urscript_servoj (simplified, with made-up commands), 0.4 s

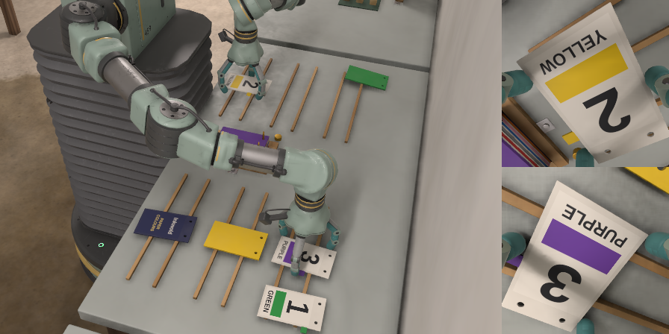R joints 83 40 -94 51 -117 95 76, 619 -400 17, 1 0 -100, 4 100 0, 107, tips 0 -62 146, 54 31 147, -52 30 146. L joints 77 19 -79 128 -143 130 151, 340 37 91, 0 1 -100, -1 100 1, 99, tips 0 61 146, 48 -28 146, -48 -28 147. Torso joints 270. Base. Camera 717 -1149 968, -21 69 -69, 95 30 2
right: servoj([1.4471, 0.6902, -1.6410, 0.8936, -2.0497, 1.6527, 1.3218])
right: rq_move(64)
right: set_thumb([0.000, -0.062, 0.146])
right: set_index([0.054, 0.031, 0.147])
right: set_middle([-0.052, 0.030, 0.146])
left: servoj([1.3422, 0.3243, -1.3761, 2.2315, -2.4923, 2.2655, 2.6360])
left: rq_move(78)
left: set_thumb([0.000, 0.061, 0.146])
left: set_index([0.048, -0.028, 0.146])
left: set_middle([-0.048, -0.028, 0.147])
set_torso([0.270])
set_base([0.000, 0.000, 0.0000])

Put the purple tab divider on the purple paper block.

right: servoj([1.4402, 0.6888, -1.6391, 0.8893, -2.0485, 1.6452, 1.3217])
right: rq_move(93)
right: set_thumb([0.000, -0.060, 0.147])
right: set_index([0.044, 0.026, 0.147])
right: set_middle([-0.042, 0.024, 0.146])
left: servoj([1.3424, 0.3239, -1.3762, 2.2307, -2.4922, 2.2654, 2.6356])
left: rq_move(81)
left: set_thumb([0.000, 0.059, 0.146])
left: set_index([0.048, -0.027, 0.147])
left: set_middle([-0.048, -0.027, 0.147])
set_base([0.000, 0.000, 0.0001])
